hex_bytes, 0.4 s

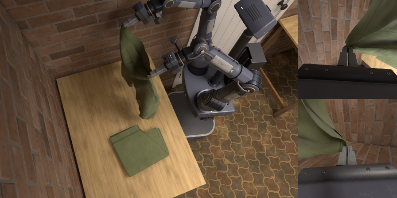R -56 876 759, -82 47 -33, -44 -88 -18, 2. L 73 865 484, -82 47 -32, 44 88 17, 3. Base. Camera 1448, 6 92 39, 100 -6 0

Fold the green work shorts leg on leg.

7E57FC7FB800800800FFF81D7FD7FD7FA802807FF37BF8C78D4
